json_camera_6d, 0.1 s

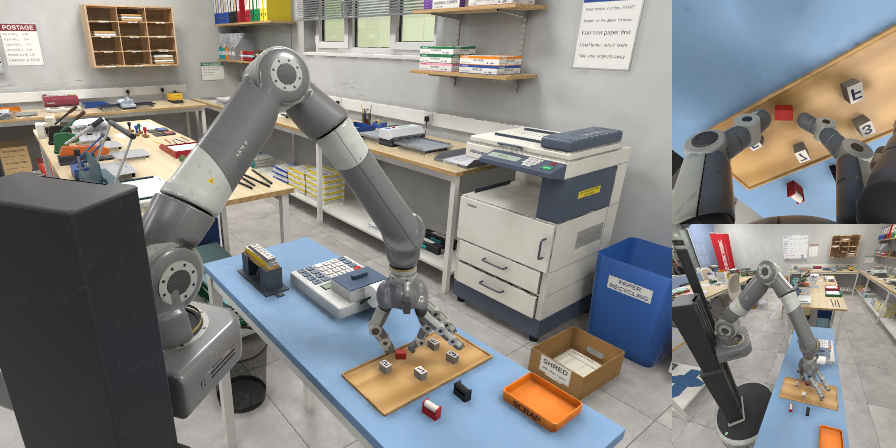R 150 276 1089, 3 93 37, 100 -4 2, 31, tips 0 -28 176, 30 124 157, 0 26 178, -30 125 157. Base. Camera 694, 0 -93 -36
{"arm": {"position": [0.150, 0.276, 1.089], "rotation": [-0.036, -0.366, 0.930, 0.999, -0.043, 0.022], "gripper": 0.031, "thumb": [0.000, -0.028, 0.176], "index": [0.030, 0.124, 0.157], "middle": [0.000, 0.026, 0.178], "ring": [-0.030, 0.125, 0.157]}, "base": [0.000, 0.000, 0.000]}

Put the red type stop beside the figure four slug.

{"arm": {"position": [0.151, 0.284, 1.092], "rotation": [-0.037, -0.368, 0.929, 0.999, -0.046, 0.021], "gripper": 0.031, "thumb": [0.000, -0.028, 0.176], "index": [0.030, 0.124, 0.158], "middle": [0.000, 0.026, 0.178], "ring": [-0.030, 0.124, 0.157]}, "base": [0.000, 0.000, 0.000]}
